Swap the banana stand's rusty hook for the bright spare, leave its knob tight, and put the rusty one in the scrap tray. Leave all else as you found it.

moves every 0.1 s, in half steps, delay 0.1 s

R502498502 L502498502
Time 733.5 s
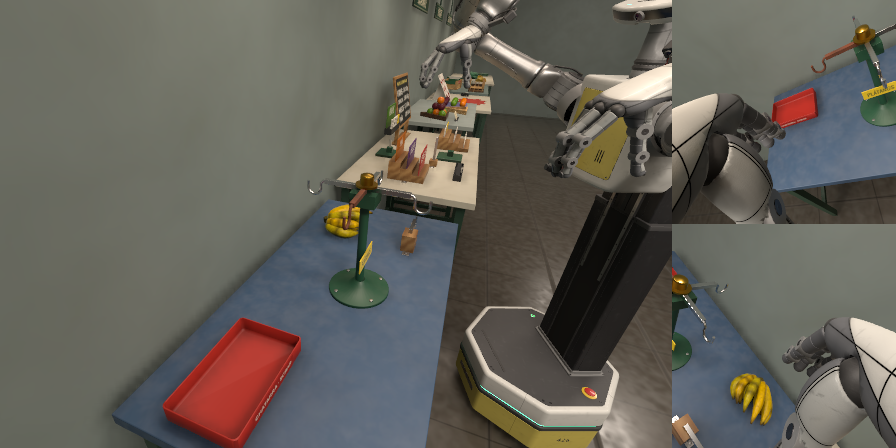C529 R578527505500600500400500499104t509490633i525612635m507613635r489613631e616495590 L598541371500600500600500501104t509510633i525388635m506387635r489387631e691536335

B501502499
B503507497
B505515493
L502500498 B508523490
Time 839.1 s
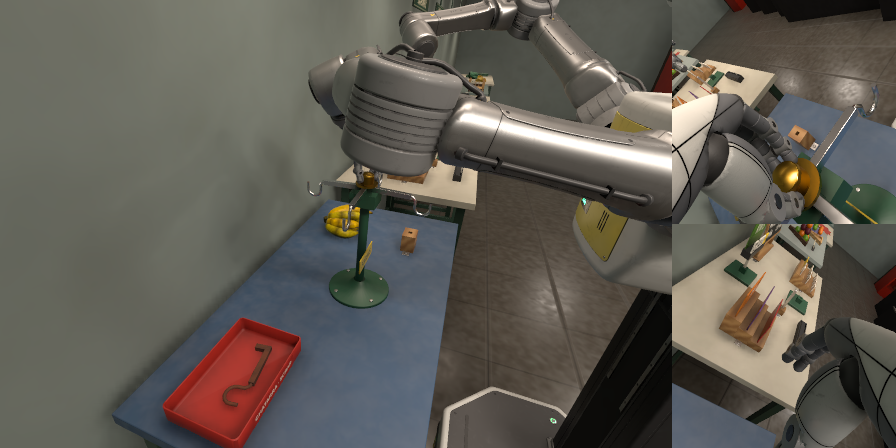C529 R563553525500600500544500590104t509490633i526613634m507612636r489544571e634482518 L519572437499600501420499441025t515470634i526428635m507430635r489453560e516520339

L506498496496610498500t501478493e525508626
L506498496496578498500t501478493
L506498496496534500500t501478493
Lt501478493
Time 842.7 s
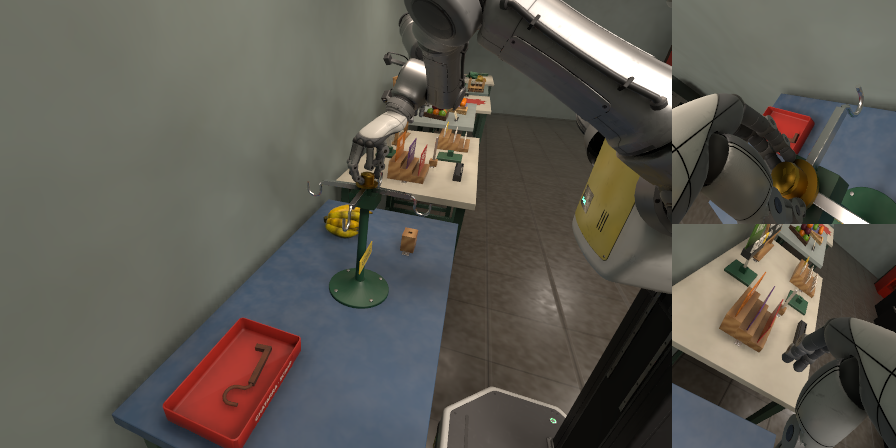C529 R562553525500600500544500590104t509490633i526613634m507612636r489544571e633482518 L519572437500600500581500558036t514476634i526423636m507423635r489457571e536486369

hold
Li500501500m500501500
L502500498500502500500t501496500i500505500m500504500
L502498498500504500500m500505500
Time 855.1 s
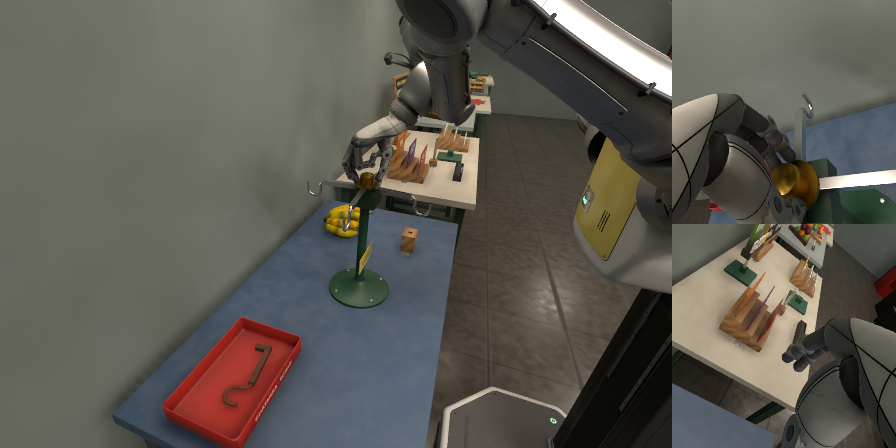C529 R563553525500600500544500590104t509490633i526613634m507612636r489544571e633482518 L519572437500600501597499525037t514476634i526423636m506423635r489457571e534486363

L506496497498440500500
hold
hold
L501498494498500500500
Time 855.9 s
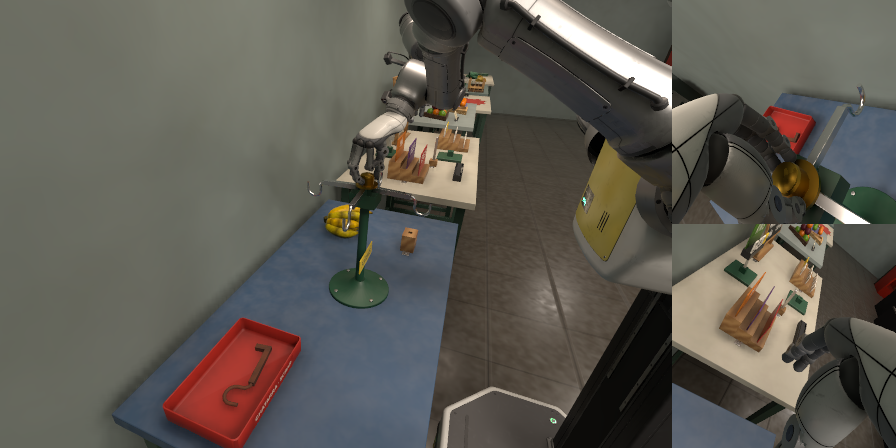C529 R563553525500600500544500590104t509490633i526613634m507612636r489544571e633482518 L520572437500600500581500558030t515473634i526427636m506426635r489457571e536487370

Lt500496499i500503499m500502499
L502498498500504500500t501487497i499507498m500505498r500500498
L502498498500508500500t502479493i498510496m500508496r500500497
L502498498500516500500t502477493i498512497m500509497r500500497
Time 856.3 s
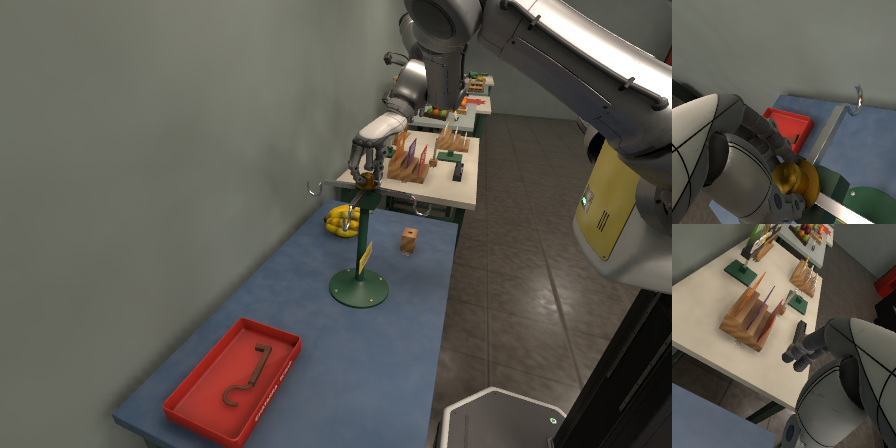C529 R562553525500600500544500590104t509490633i526613634m507612636r489544571e633482518 L520572437500600499583500556027t515471634i526428636m507427635r489457571e536487370

L502498496502530500500t502477493i498513497m500510497r500500497
L500498496502564500500t502478494r500500497e482496451
L500498496500594500500t502478493i498513496r500500497
L502498496500608500500t502477493r500500497
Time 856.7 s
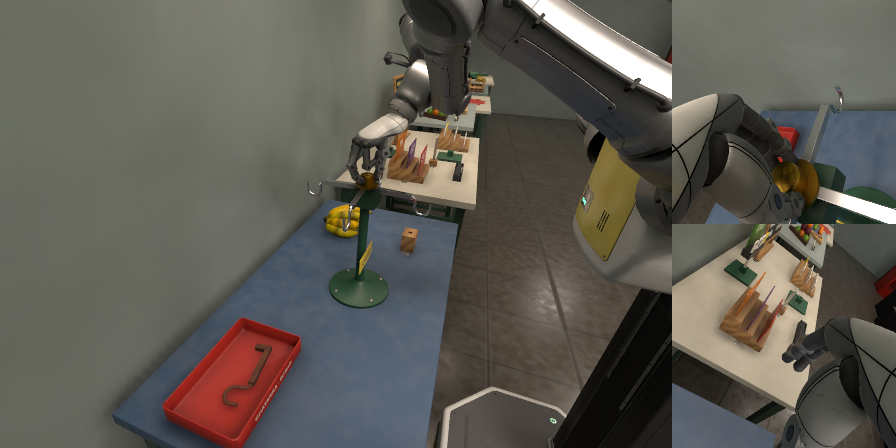C529 R563553525500600500544500590104t509490633i526613634m507612636r489544571e633482518 L519572437500600499597500522026t515471634i526429636m507428635r489456566e532486359

L502500498502612498500t502477492r500499497e461524395
L502500498502612498500t502477493r500499497
L502498498502612500500t502477493i499511497e474532402
L502500498502610498500t502477493r500499498
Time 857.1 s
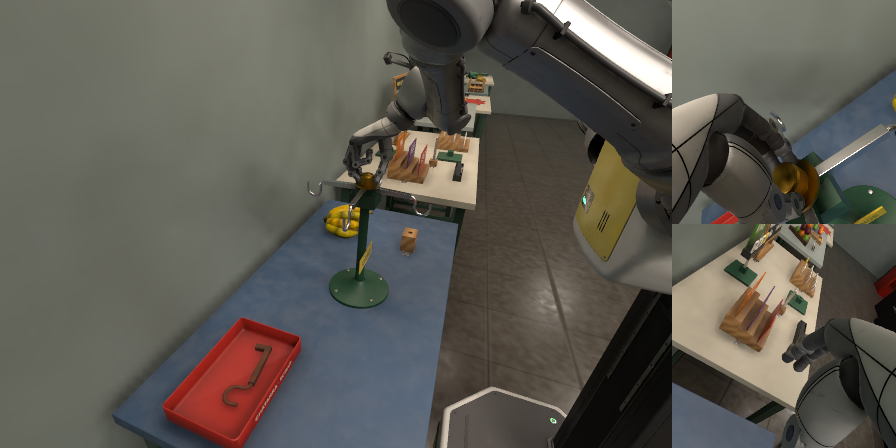C529 R562553525500600500544500590104t509490633i526613634m507612636r489544571e633482518 L520572437500600499588500452026t515471634i525429635m507428635r489456563e526489342

L502500498502606498500t502477493
L502500498502592498500t502477493r499498499e508484475
L500500498502574498500t502477493
L500498500502564500500t502477493e501500506
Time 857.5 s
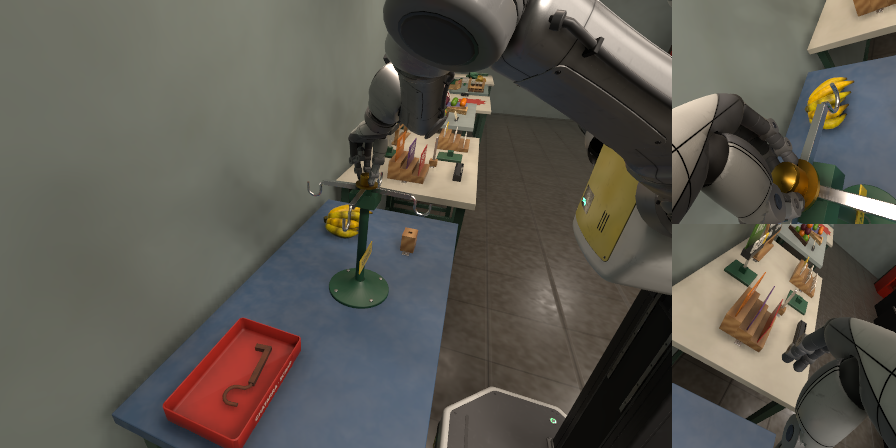C529 R562553525500600500544500590104t509490633i526613634m507612636r489544571e633482518 L519572436500600499522499403026t515471634i526429636m507428635r489454560e526488329

L500500500500568500500t502477493e467568495
L500500500500574500500t502477493e445626493
L500500500500580498500t502476493e447648509
L502500500500592498500t502476493
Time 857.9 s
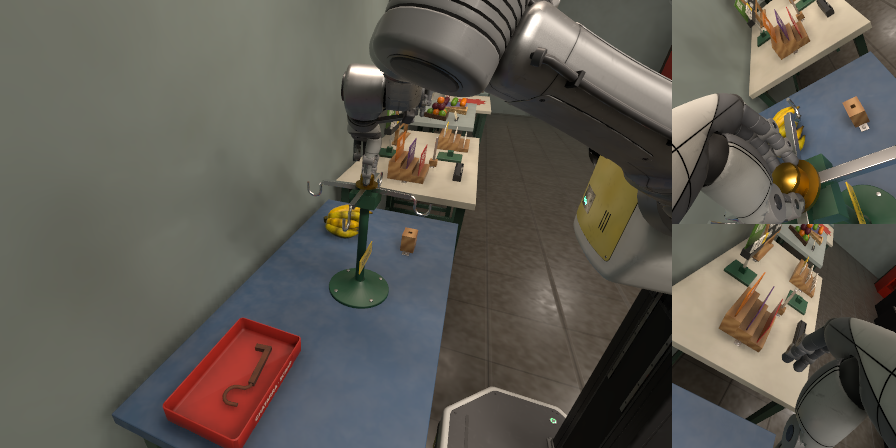C529 R563553525500600500544500590104t509490633i526613634m507612636r489544571e633482518 L519572436499600500470500404026t515471634i526430635m507429635r488453560e518509328

L502500500498604498500t502476493
L502500500498612498500t502476493
L504500500498612498500t502477493e506542616
L504500500498612498500t502477493e520516621
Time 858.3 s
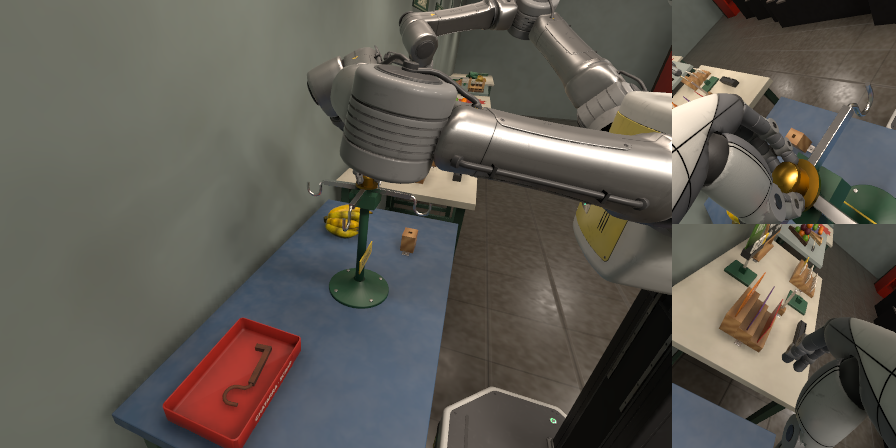C529 R562553525500600500544500590104t509490633i526613634m507612636r489544571e633482518 L519572436499600501417500444026t515471634i526430636m507429635r488453560e515522340

L504498500498608500500t502477493
L504498500496570500500t502477493e523504582
L504498500496528500500t502476493
Lt502476493
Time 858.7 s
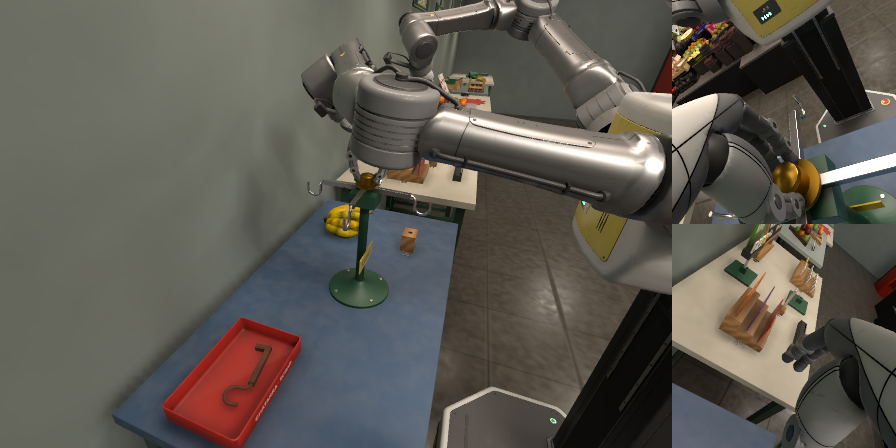C529 R562553525500600500544500590104t509490633i526613634m507612636r489544571e633482518 L519572437501600501401501513026t515471634i526429636m507429635r488453560e519524361

Lt502476493
Lt502481494i498509497m500507497
L504498498498498502500t500493498i499504499m500503499
L504498498498494502500t500501500i500499500m500499500
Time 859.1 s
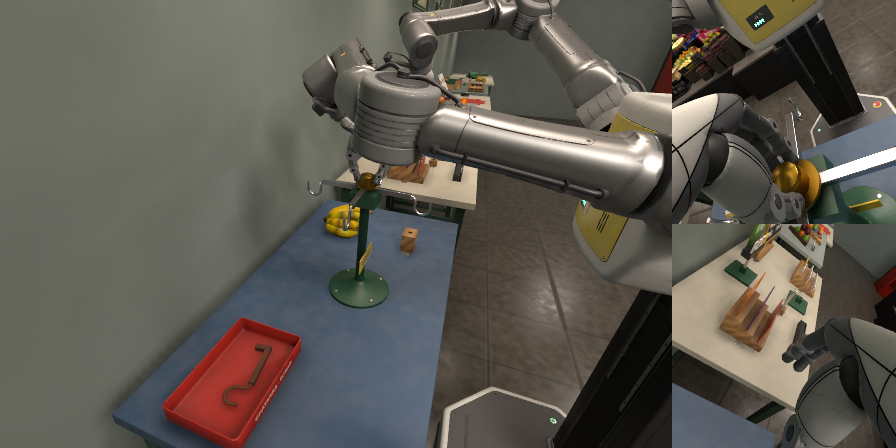C529 R562553525500600500544500590104t509490633i526613634m507612636r489544571e634482518 L519572437501600500401500514026t515471634i526429636m507429635r488453560e520524362

L504498498500484500500
L504498498500470500500i500499500m500499500
L502500496500440500500t500499500i500499500m500499500e486494449
L501500494500408500500t500501500i500497500m500497500
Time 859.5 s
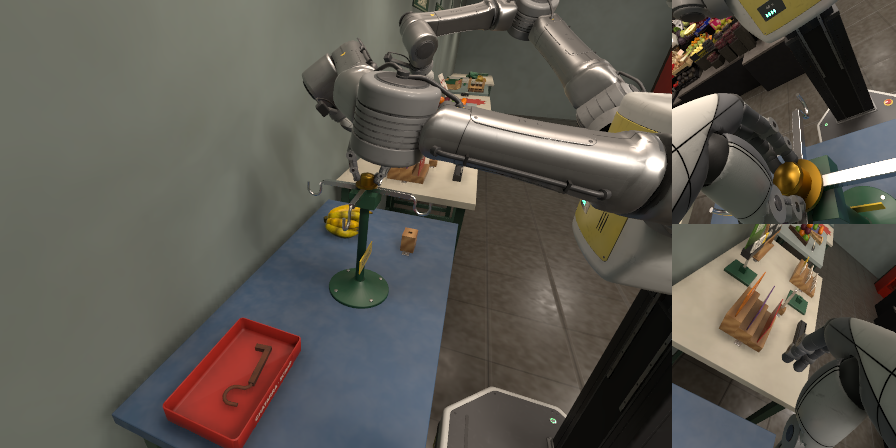C529 R563553525500600500544500590104t509490633i526613634m507612636r489544571e634482518 L520572437500600500400500496030t514474634i526428636m507428635r488453560e518523355

L501498492500392500500t500503500i500494500m500496500r500501503e485476397
L501496492502388500500i500496499r501502506e495460396
L502496496502390502500t500501500i499498500r501503507e506446407
L502498498502394502500r500502507e518428430
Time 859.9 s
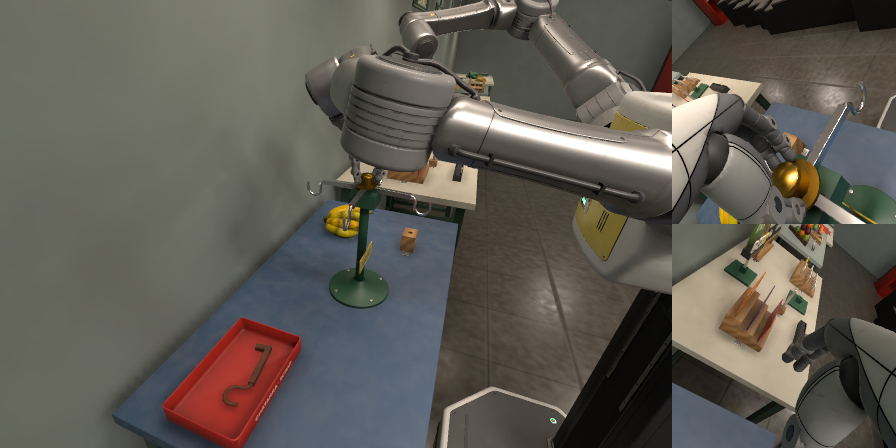C529 R562553525500600500544500590104t509490633i526613634m507612636r489544571e634482518 L519573436499600499434499425037t514477634i526423635m507424635r489455565e517514333

L502496498504406500500r500501505
L502496498504420500500e533408483
L502498498502426502500
L504498496502428502500e529434510
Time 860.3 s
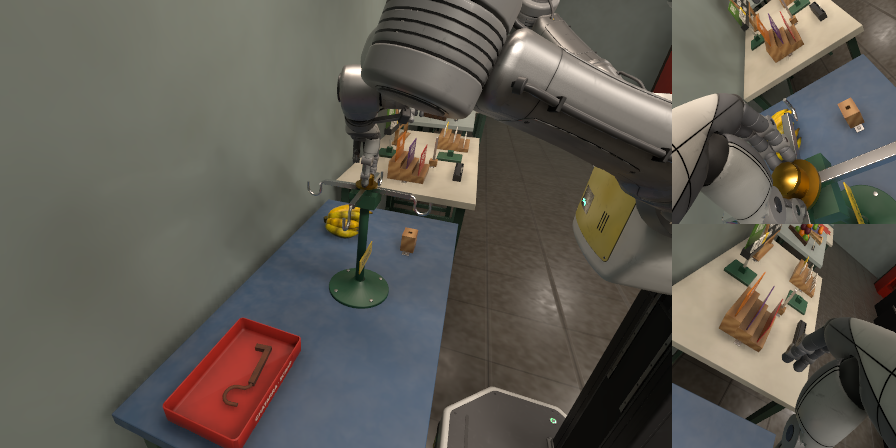C529 R563553525500600500544500590104t509490633i526613634m507612636r489544571e633482518 L519572437500600499495499400037t514476634i525423636m507423635r489457571e523494328

L506498496502430500500
L504498498502430502500
L500500498502418502500e496508528
L500498498502402502500
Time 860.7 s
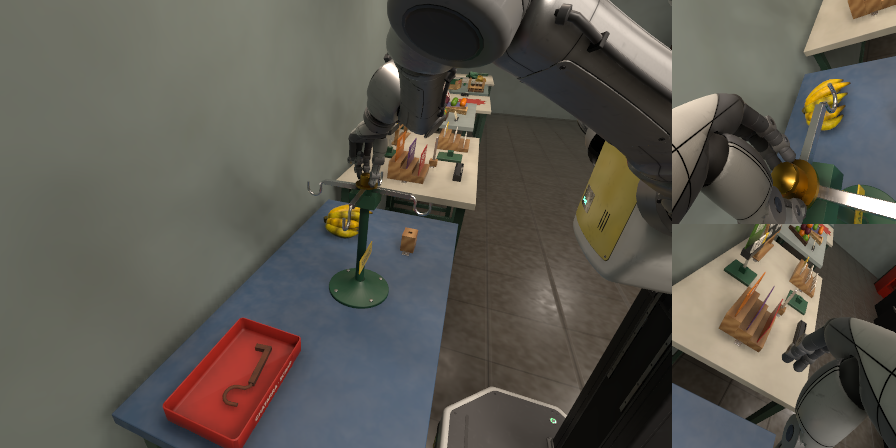C529 R563553525500600500544500590104t509490633i526613634m507612636r489544571e633482518 L520572436500600499547499412037t514476634i525423636m507423635r489457571e525491331

L502496500500392500500e513482583
L504496500500388500500
L502496500498388502500e532474612
L502498498496388502500
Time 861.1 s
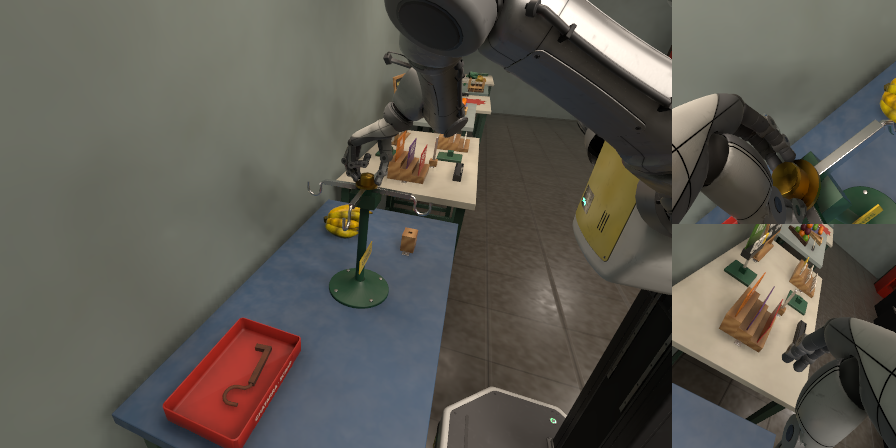C529 R563553525500600500544500590104t509490633i526613634m507612636r489544571e633482518 L520572437501600501596499473037t514476634i525423636m507423635r489457571e529487350

L502498496496390502500e540490611
L502498496498390500500
L504498496498418500500
L506498496496462500500
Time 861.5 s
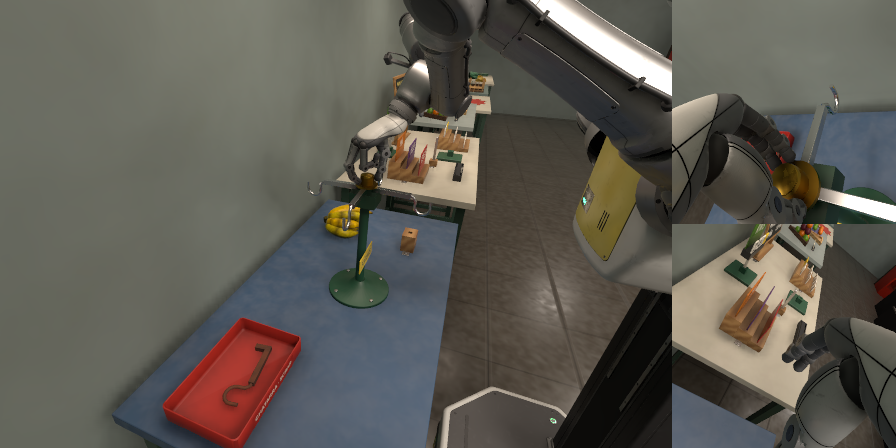C529 R563553525500600500544500590104t509490633i526613634m507612636r489544571e633482518 L519572437500600501586499551037t514476634i525423636m507423635r489457571e536486368

L504498496
hold
hold
hold
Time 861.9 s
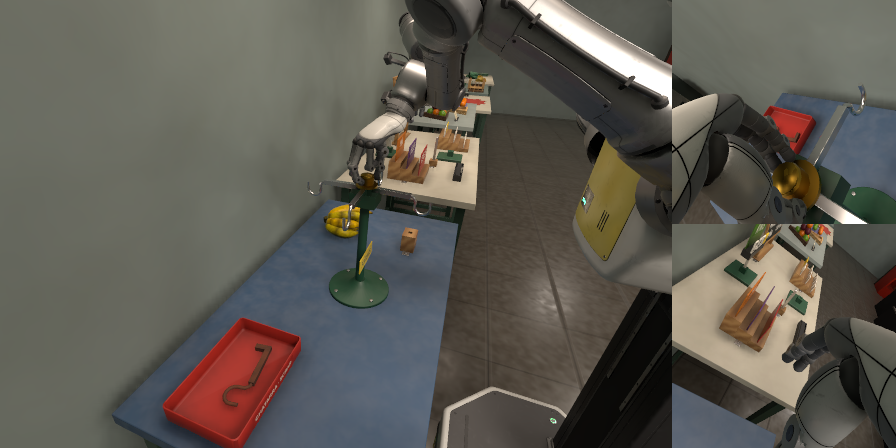C529 R562553525500600500544500590104t509490633i526613634m507612636r489544571e633482518 L519572436500600500581500558037t514476634i525423636m507423635r489457571e536486370

L502500498500502500500t501497500i500503500m500501501
Lt501494500i500506500m500504501
L502498496502502500500t501494500i500506500m500505500
L502498496502504500500t501495500i500506500m500506500
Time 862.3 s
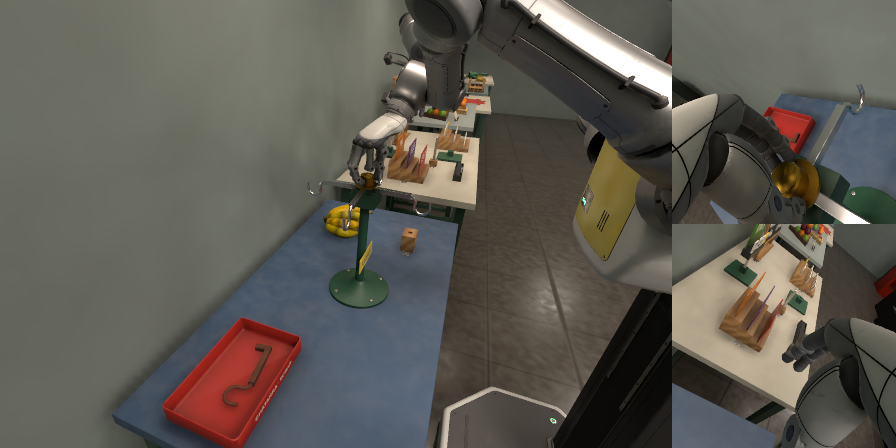C529 R563553525500600500544500590104t509490633i526613634m507612636r489544571e633482518 L520572437500600499582500558030t515473634i525427636m507426636r489457571e536486370

L502498496500504500500t500498499i500502499m500502499
L502498498500506500500t501490497i499505498m499505498r500500499
L502498498500514500500t502481494i499509497m499508496r500500497
L502498496500528500500t502476493i499512497m499511496e495496484
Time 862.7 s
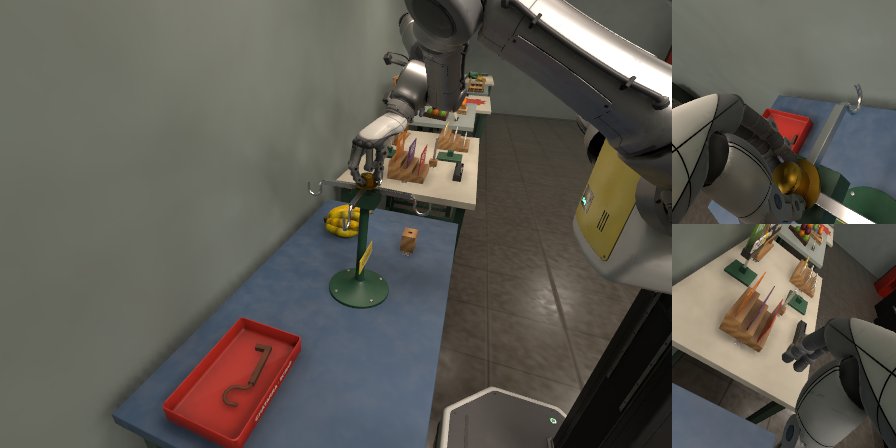C529 R562553525500600500544500590104t509490633i526613634m507612636r489544571e633482518 L520572437500600500584500554027t515471634i525428635m507428635r489457570e536486368

L500498496500560500500t502477493m500511496r500500497
L500496496500592500500t502477493i498512497r500500497
L500498496502608500500t502477493r500500497e464510403
L500498496502612500500t502477493r500500497
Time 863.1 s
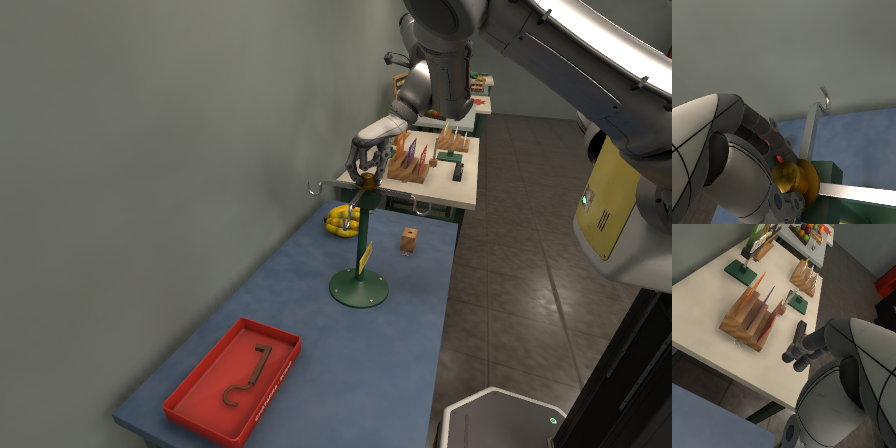C529 R563553525500600500544500590104t509490633i526613634m507612636r489544571e633482518 L520572437500600499599500515026t515471634i526429635m506428635r489457567e532485359

L502498496502610498500t502477493r500499497
L502498498502610498500t502477493r500499497e471532398
L502498498502612500500t502477493
L502498496502608500500t502477493r500499498e495510438
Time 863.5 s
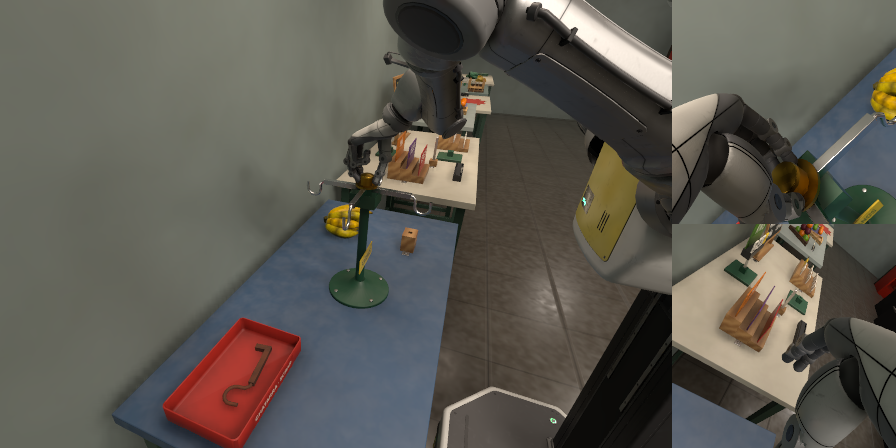C529 R562553525500600500544500590104t509490633i526613634m507612636r489544571e633482518 L520572436500600499571499430026t515471634i525429635m506428635r489456562e525491333

L502498496502592498500t502477493e510482473
L502498498502574498500t501478493r500499499
L500498498500564500500t501478493r500498499e505492508
L500498500500564500500t501477493e476548496
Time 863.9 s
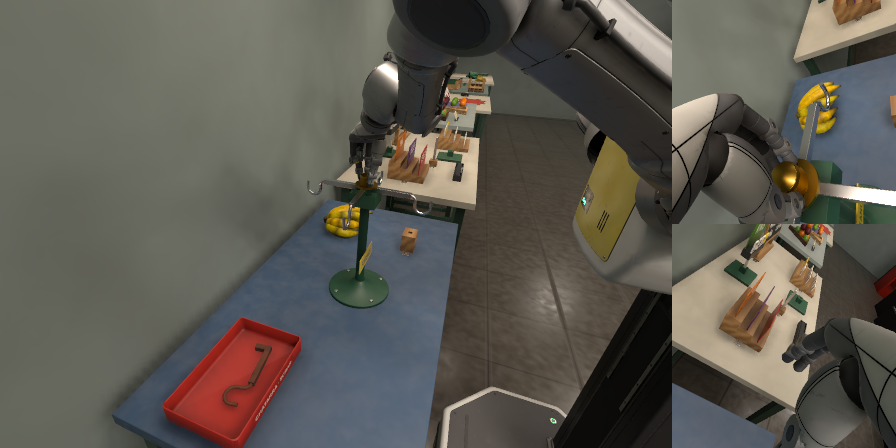C529 R563553525500600500544500590104t509490633i526613634m507612636r489544571e633482518 L519572436500600499514499401026t515471634i525429636m507428635r489454561e527488330

L502498500500570500500t501477493e449610488
L502498498500574498500t501477493m500509497e444642499
L502498498500586498500t501477493
L504498498500600498500t501477493
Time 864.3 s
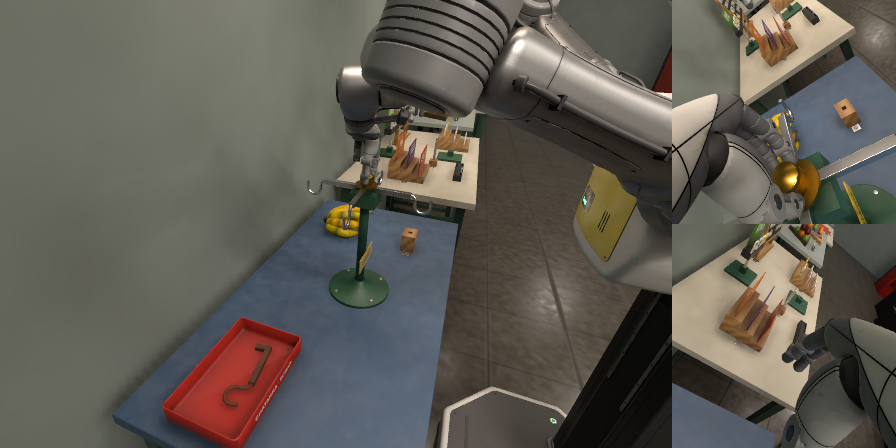C529 R562553525500600500544500590104t509490633i526613634m507612636r489544571e633482518 L519572436499600500462500407025t515470634i525428636m506430635r489453560e517512330

L506498497500610498500t501479493i499514496
L508498495498612500500t501478493m500507497
L506498497498612500500t501478493e513532623
L504498498498612500500t500478493e525504626
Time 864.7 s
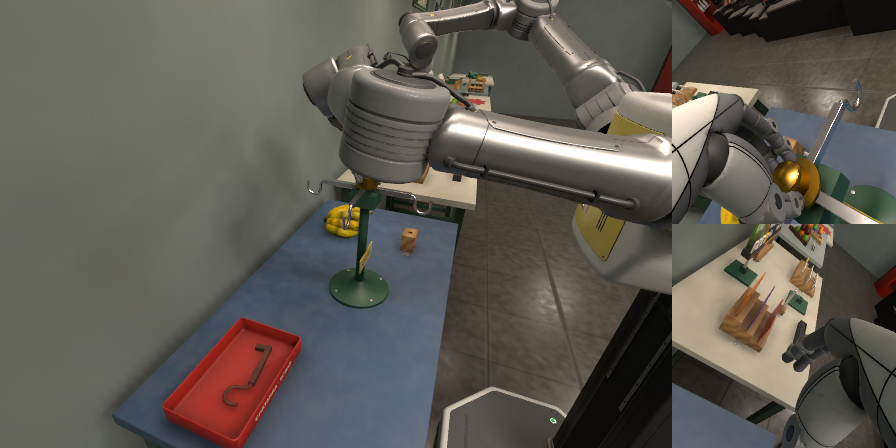C529 R562553525500600500544500590104t509490633i526613634m507612636r489544571e634482518 L519572437500600501407500463024t515470634i526429636m505430635r489453560e516524349

L506498497498584500500t500478493
L505498494496540502500t500478493
Lt500477493i498513496m501504499
Lt500477493
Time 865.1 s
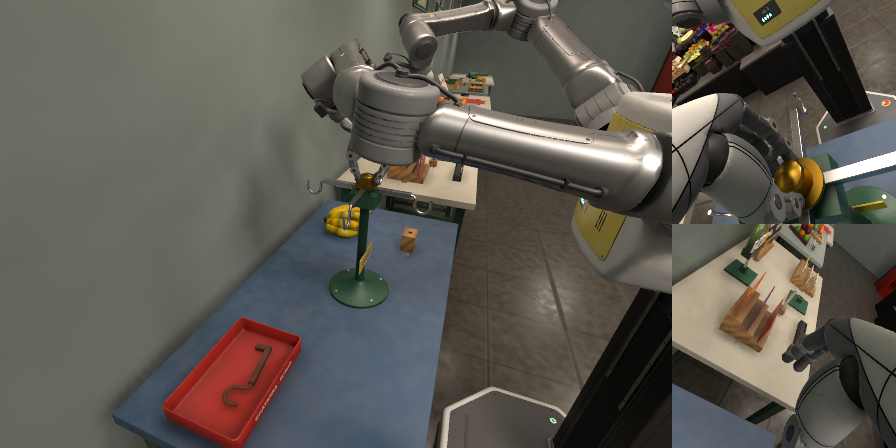C529 R563553525500600500544500590104t509490633i526613634m507612636r489544571e634482518 L520572437501600501401501510024t515471634i526429636m506432634r489453560e519523360

Lt500478494i498512497
Lt500489497i499506498m500502499
L501498492498498502500t500500499i501500500m499500500
L501498492498496502500t500500499i501499500
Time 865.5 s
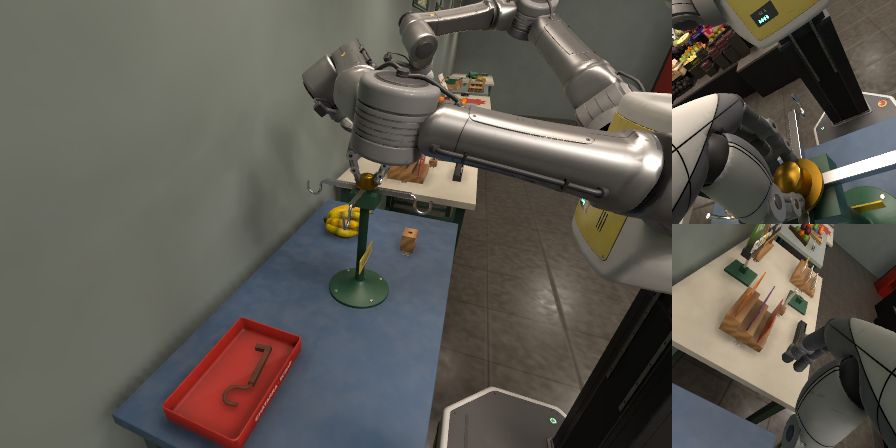C529 R563553525500600500544500590104t509490633i526613634m507612636r489544571e634482518 L520572437501600501401501511025t515472634i525429635m506432634r489453560e519523361

Lt500499500m500499500
L500498496500496502500t500499500i500498500
L500498496500496502500t500499500i500498500m500498499
L500488496t499503500i500494500m500494500r500501501
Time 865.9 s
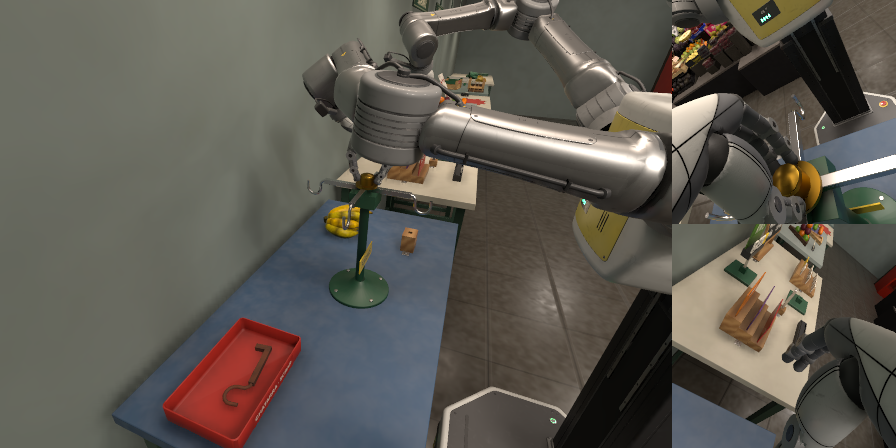C529 R562553525500600500544500590104t509490633i526613634m507612636r489544571e633482518 L520572437500600500400500508029t514474634i526428636m506430635r489453560e519523360

L500470496t499507500i500492500m501488500r500502505
L502450496500500500500t498510500i499490500m501487501r500503507
L502436496500502500500t498510500i499489500m501488501r500503507e511462513
L499432488500498500500t498510500i500489500m500490501r500501506
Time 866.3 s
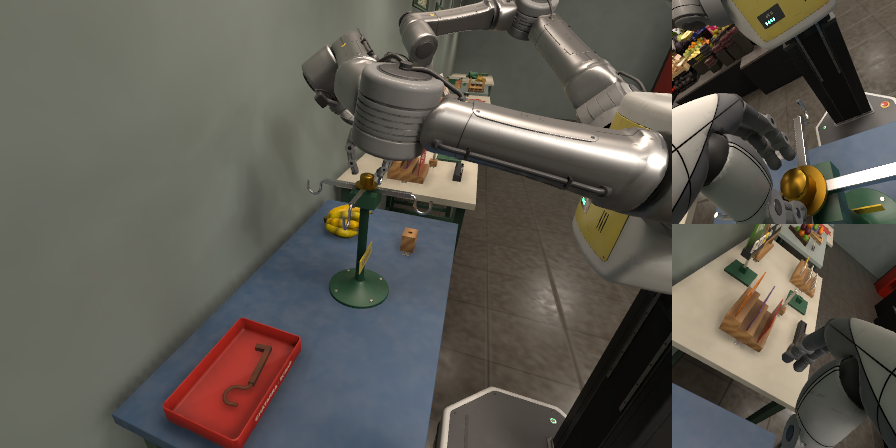C529 R562553525500600500544500590104t509490633i526613634m507612636r489544571e633482518 L519565436500600500400500508048t513482634i526418636m507417635r489456566e520518360

L496432472500492500500t498510500i500489500m500490500
L490444453500482500500t498510500i500489500m500489500
L482460435500472500500t498511500i500489500m500489500r500500501
L480476425500466500500t498511500i500490500m500489500e487486415
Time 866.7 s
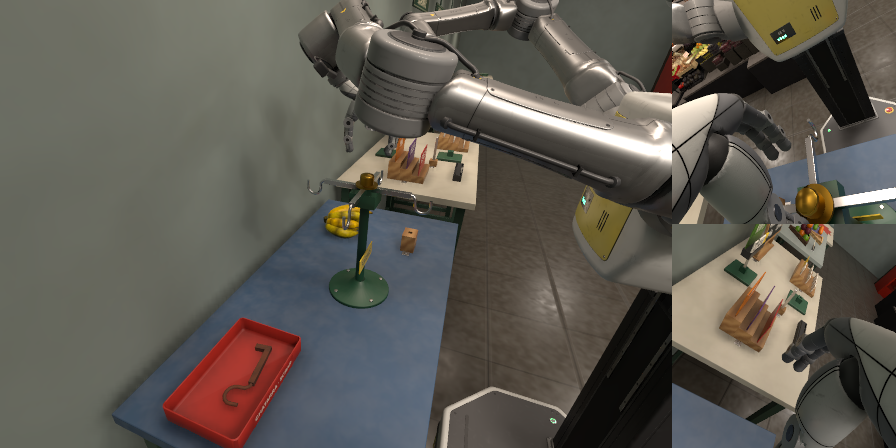C529 R563553525500600500544500590104t509490633i526613634m507612636r489544571e633482518 L518552430500600500400500498075t511494634i525403636m507404636r489456570e519512349

L479482423500464500500t498511500i500490500m500489500e492486408
L482484425500464498500t499510498i500490499m500489499e498488408
L482486425500464498500t499506499m500492500
L482486425500464500500m500496500
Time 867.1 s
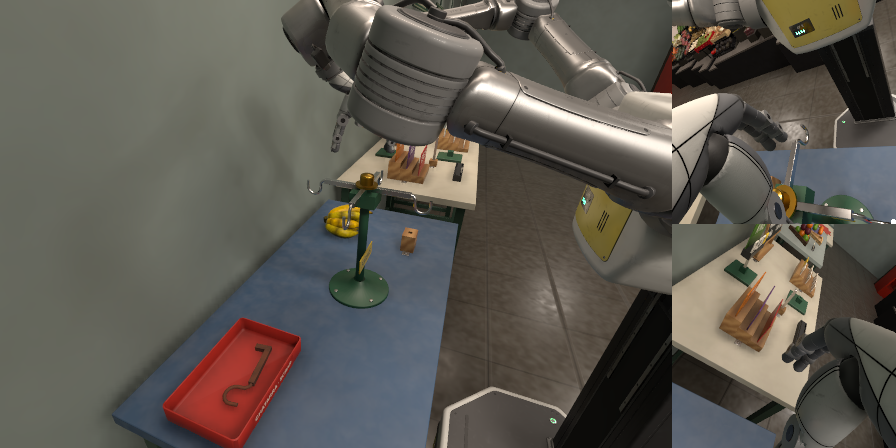C529 R562553525500600500544500590104t509490633i526613634m507612636r489544571e633482518 L513548416500600500403500475099t509507634i526391635m507391636r489456571e518509333

L482486425500466500500t500501500i500499500
L480484425500466500500
L480484425500464500500e521490420
L482486429500466500500e524488426
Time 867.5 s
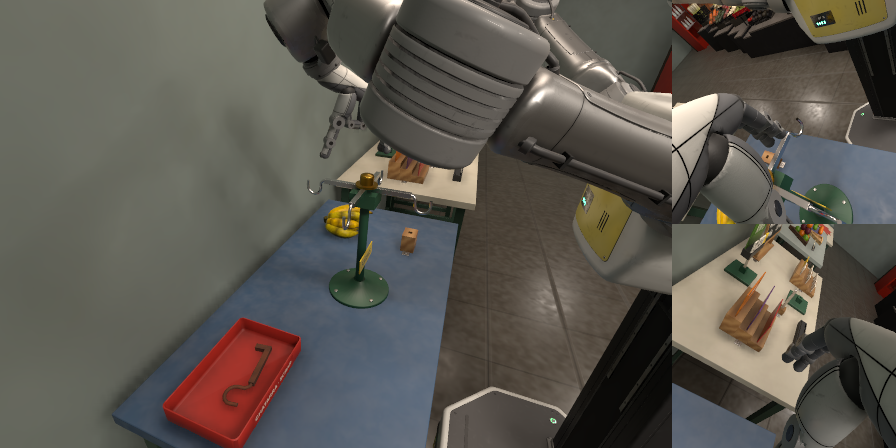C529 R562553525500600500544500590104t509490633i526613634m507612636r489544571e634482518 L508545398500600500415500447104t509510633i526387635m507387635r489456571e522507308

L485486437500470500500e523494436
L488490449500478500500e518496454
L493492462500484500500
L496494480500490498500
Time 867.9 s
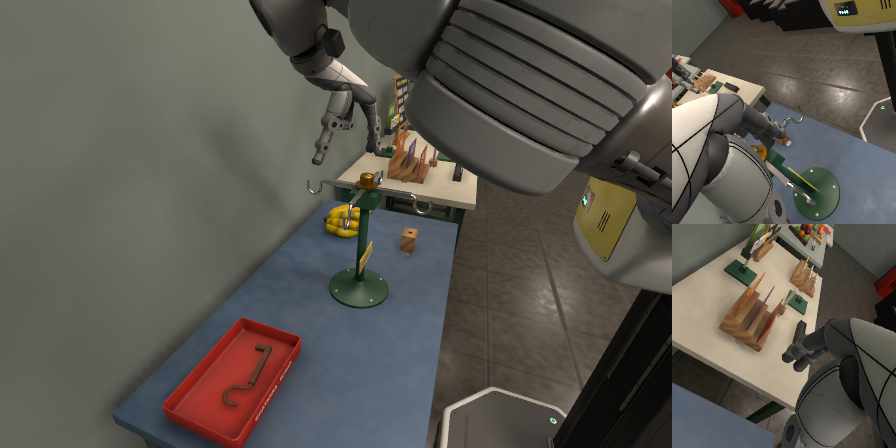C529 R563553525500600500544500590104t509490633i526613634m507612636r489544571e633482518 L505543385500600500428500431104t509510633i526388635m507387635r489456571e527505295

L499498494
L502500498
hold
hold
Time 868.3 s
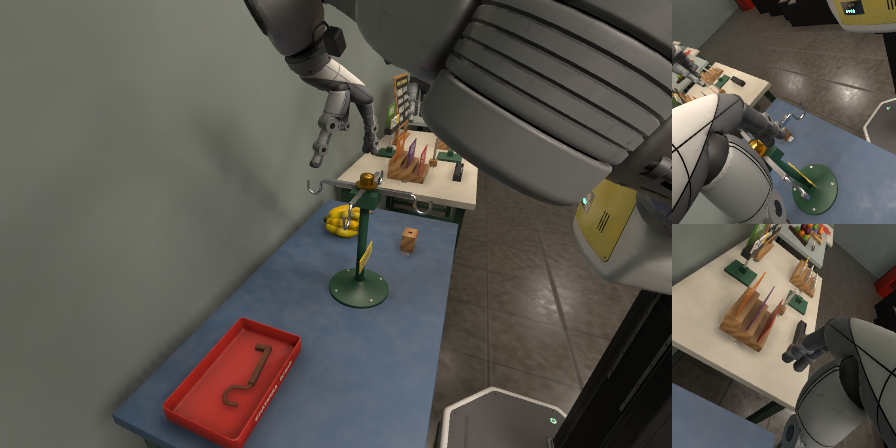C529 R562553525500600500544500590104t509490633i526613634m507612636r489544571e633482518 L504543384501600500430501429104t509510633i526388635m507387635r489456571e527505295

hold
hold
hold
hold
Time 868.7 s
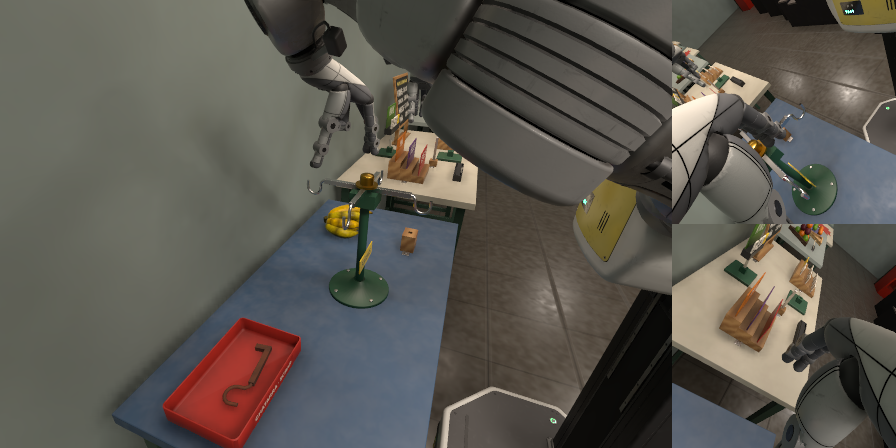C529 R562553525500600500544500590104t509490633i526613634m507612636r489544571e633482518 L504543384501600500430501429104t509510633i526388635m507387635r489456571e527505295

hold
hold
hold
hold
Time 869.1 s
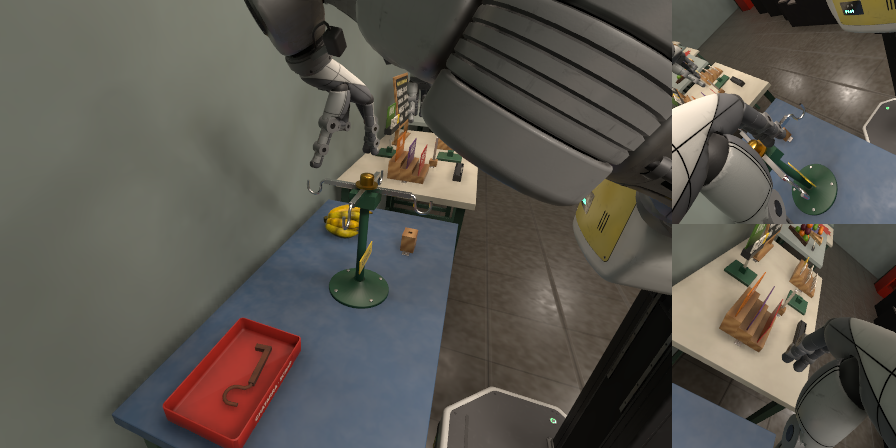C529 R562553525500600500544500590104t509490633i526613634m507612636r489544571e633482518 L504543384501600500430501429104t509510633i526388635m507387635r489456571e527505295

done
